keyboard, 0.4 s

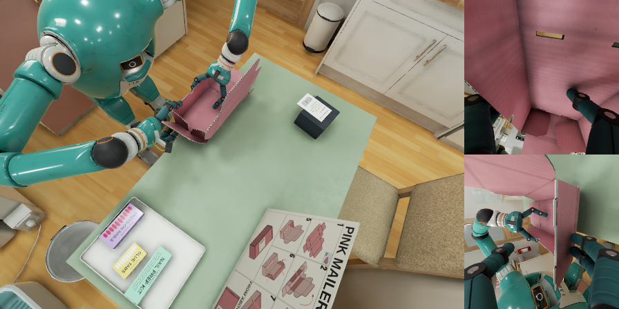R -117 588 395, 48 45 75, -24 89 -38, 89, tips 0 -53 146, 12 53 147, -12 53 147. L -32 686 567, -43 85 -30, 82 23 -52, 80, tips 0 49 145, 12 -48 146, -12 -49 147. Base. Camera 717, 9 90 43, 99 -10 0

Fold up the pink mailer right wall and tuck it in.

R> d24 r17 w32 x1 index 0 -1 0
